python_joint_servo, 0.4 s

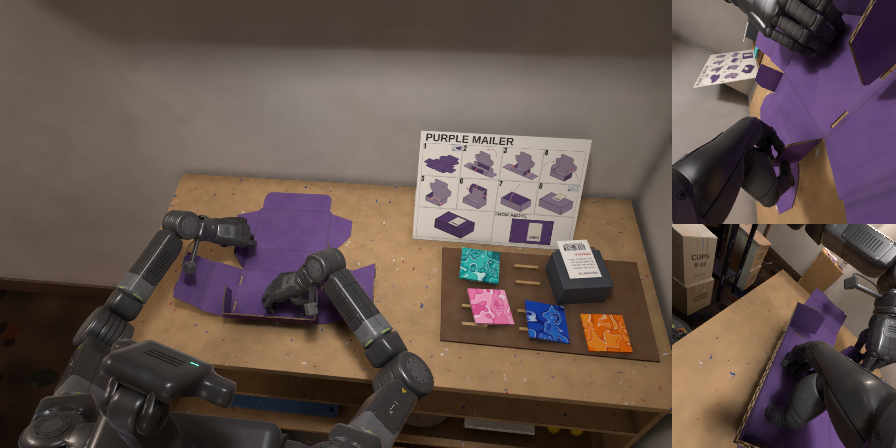R joints 55 21 -50 81 77 -78 -47, 495 -36 17, 0 0 -100, 1 100 0, 63, tips 16 8 124, 21 88 125, 4 84 125, -13 86 122, -28 88 109. L joints 62 18 -43 55 71 -61 -79, 676 119 40, 47 3 -88, -8 100 -1, 0, tips 18 -36 106, 20 -51 108, 6 -45 68, -10 -40 59, -21 -40 53. Torso joints 275. Base. Camera -199 -300 1241, 62 11 -77, 12 -99 -5
right.servo_j([0.957, 0.369, -0.870, 1.412, 1.345, -1.366, -0.828])
right.gripper.move(0.063)
right.move_thumb(0.016, 0.008, 0.124)
right.move_index(0.021, 0.088, 0.125)
right.move_middle(0.004, 0.084, 0.125)
right.move_ring(-0.013, 0.086, 0.122)
right.move_little(-0.028, 0.088, 0.109)
left.servo_j([1.090, 0.316, -0.745, 0.964, 1.246, -1.068, -1.381])
left.gripper.move(0.000)
left.move_thumb(0.018, -0.036, 0.106)
left.move_index(0.020, -0.051, 0.108)
left.move_middle(0.006, -0.045, 0.068)
left.move_ring(-0.010, -0.040, 0.059)
left.move_little(-0.021, -0.040, 0.053)
torso.move(0.275)
base.move(0.000, 0.000, 0.000)

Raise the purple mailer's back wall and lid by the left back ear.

right.servo_j([0.945, 0.368, -0.885, 1.394, 1.328, -1.361, -0.838])
right.gripper.move(0.060)
right.move_thumb(0.015, 0.010, 0.124)
right.move_index(0.021, 0.084, 0.126)
right.move_middle(0.004, 0.085, 0.126)
left.servo_j([1.084, 0.329, -0.747, 0.999, 1.236, -1.071, -1.361])
left.move_thumb(0.019, -0.047, 0.100)
left.move_index(0.021, -0.041, 0.101)
left.move_middle(0.006, -0.045, 0.063)
left.move_ring(-0.010, -0.041, 0.058)
left.move_little(-0.021, -0.041, 0.051)
